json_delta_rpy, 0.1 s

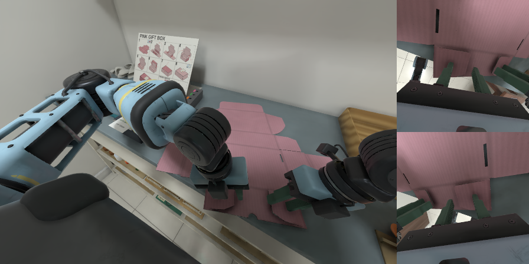R 412 -88 29, -9 33 -94, 28 -90 -34, 45. L 371 33 29, 10 -33 -94, 28 -90 34, 44. Base. Head 27 43. Camera 215 38 374, 65 34 -69, 46 -89 0

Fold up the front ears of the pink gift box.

{"right": {"position": {"x": 1.0, "y": -2.0, "z": 8.4}}, "left": {"position": {"x": -0.5, "y": 3.2, "z": 7.8}, "grip": 0.41}}
